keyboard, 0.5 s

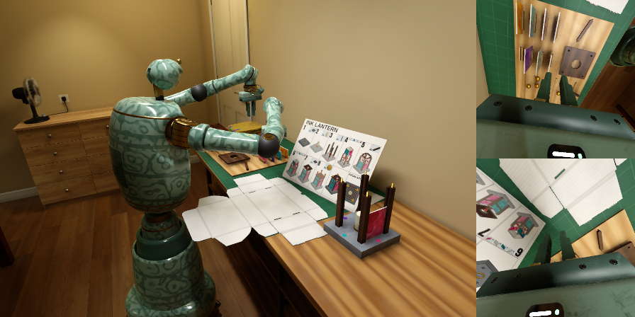R 140 520 1314, 0 100 -2, -100 0 5, 18. L 46 399 1567, 0 100 0, -91 0 -42, 18. Base. Camera 660, -2 39 92, 100 6 0

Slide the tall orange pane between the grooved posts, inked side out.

B 38 11 0.6
